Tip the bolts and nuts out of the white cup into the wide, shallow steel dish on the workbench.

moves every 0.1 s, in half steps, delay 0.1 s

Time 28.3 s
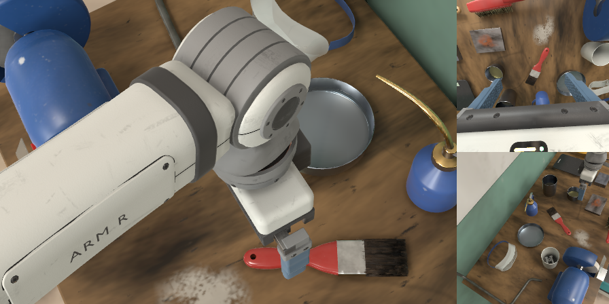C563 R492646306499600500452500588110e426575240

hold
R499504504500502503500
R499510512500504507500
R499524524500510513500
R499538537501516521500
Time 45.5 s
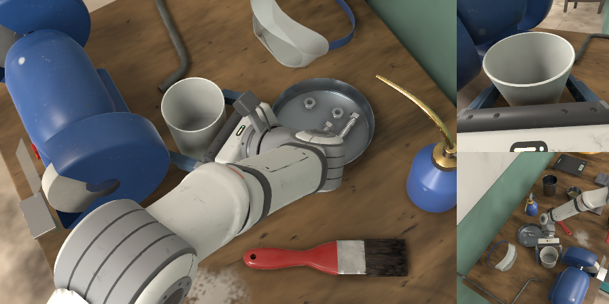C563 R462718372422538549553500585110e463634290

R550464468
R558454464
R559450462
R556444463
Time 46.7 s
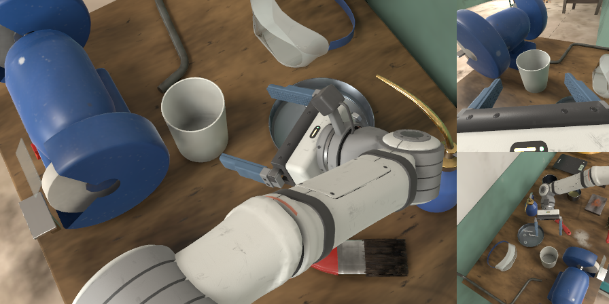C563 R486694357422538549553500585110e471624276

hold
hold
hold
hold
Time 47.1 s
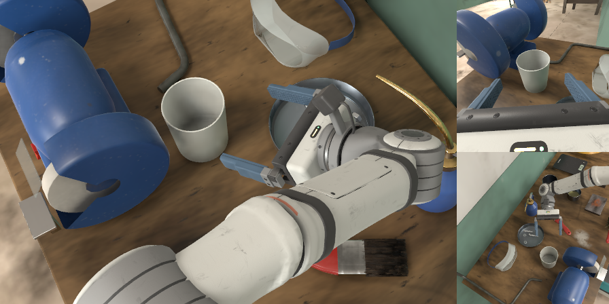C563 R486694357422538549553500585110e471624276

hold
hold
hold
hold
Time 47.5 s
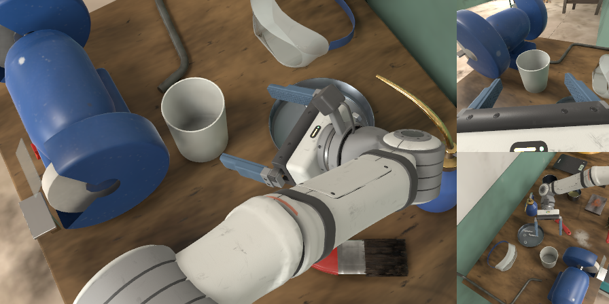C563 R486694357422538549553500585110e471624276

hold
hold
hold
hold
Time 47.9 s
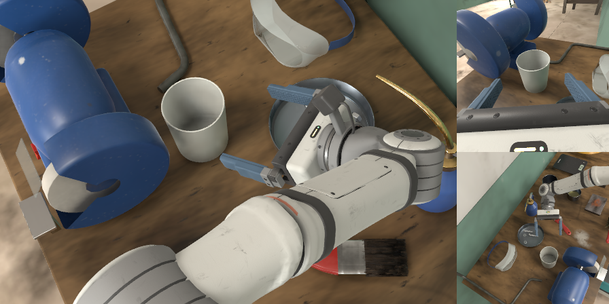C563 R486694357422538549553500585110e471624276

hold
hold
hold
hold
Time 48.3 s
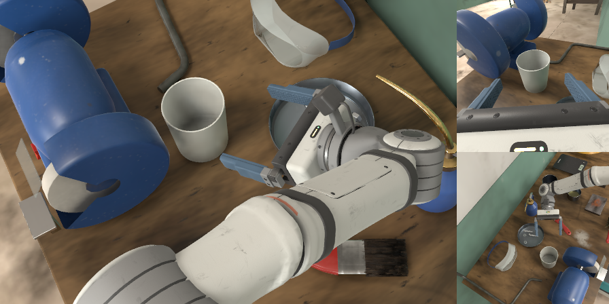C563 R486694357422538549553500585110e471624276

done
